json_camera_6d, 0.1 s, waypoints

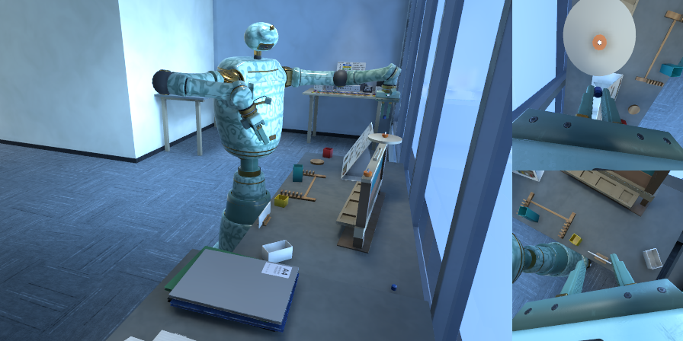R 28 -124 1376, 43 77 47, 35 34 -87, 46. L 652 -279 1756, -1 93 37, -94 -13 30, 15. Base. Camera 744, 2 -94 -35
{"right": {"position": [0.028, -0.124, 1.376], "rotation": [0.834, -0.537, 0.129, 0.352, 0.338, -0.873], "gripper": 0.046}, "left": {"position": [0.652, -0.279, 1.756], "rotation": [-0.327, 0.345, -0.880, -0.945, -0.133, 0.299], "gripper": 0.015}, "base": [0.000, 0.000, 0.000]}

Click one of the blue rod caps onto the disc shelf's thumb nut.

{"right": {"position": [0.028, -0.124, 1.376], "rotation": [0.834, -0.536, 0.130, 0.352, 0.337, -0.873], "gripper": 0.046}, "left": {"position": [0.651, -0.278, 1.757], "rotation": [-0.329, 0.338, -0.882, -0.944, -0.139, 0.299], "gripper": 0.000}, "base": [0.001, -0.006, -0.098]}
